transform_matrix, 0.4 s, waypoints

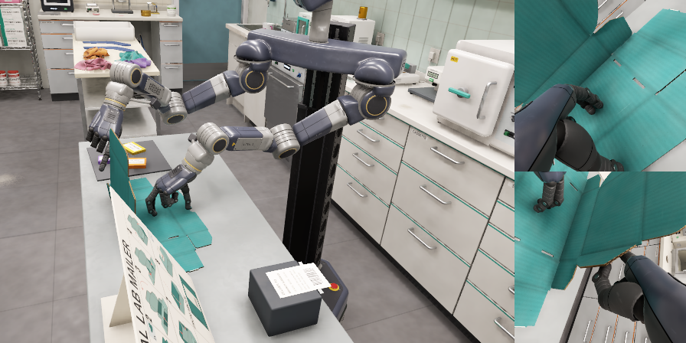R 604 -395 993, 13 -40 -91, 81 58 -13, 0, tips 38 83 86, 23 146 94, 5 40 64, -9 37 59, -21 38 54. L 575 -180 876, 0 0 -100, -76 64 0, 81, tips 16 2 125, 23 -95 125, 6 -93 124, -10 -41 61, -22 -40 56. Base. Camera 1363 464 1519, -80 -39 -46, -47 88 7
right matrix: -0.576 0.807 0.131 0.604 0.716 0.575 -0.396 -0.395 -0.395 -0.135 -0.909 0.993; gripper: 0.000; thumb: 0.038 0.083 0.086; index: 0.023 0.146 0.094; middle: 0.005 0.040 0.064; ring: -0.009 0.037 0.059; little: -0.021 0.038 0.054
left matrix: -0.645 -0.764 0.004 0.575 -0.764 0.645 0.000 -0.180 -0.003 -0.004 -1.000 0.876; gripper: 0.081; thumb: 0.016 0.002 0.125; index: 0.023 -0.095 0.125; middle: 0.006 -0.093 0.124; ring: -0.010 -0.041 0.061; little: -0.022 -0.040 0.056
base: 0.000 0.000 0.000

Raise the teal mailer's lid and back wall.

right matrix: -0.585 0.811 -0.026 0.571 0.798 0.569 -0.200 -0.371 -0.147 -0.137 -0.980 0.948; thumb: 0.034 0.083 0.084; index: 0.036 0.147 0.092; middle: 0.005 0.039 0.064; ring: -0.010 0.038 0.059; little: -0.021 0.038 0.055
left matrix: -0.653 -0.757 -0.010 0.572 -0.757 0.653 0.009 -0.179 0.000 0.014 -1.000 0.856; gripper: 0.082; thumb: 0.015 0.002 0.125; index: 0.024 -0.095 0.125; middle: 0.006 -0.096 0.125; ring: -0.009 -0.040 0.064; little: -0.021 -0.040 0.058
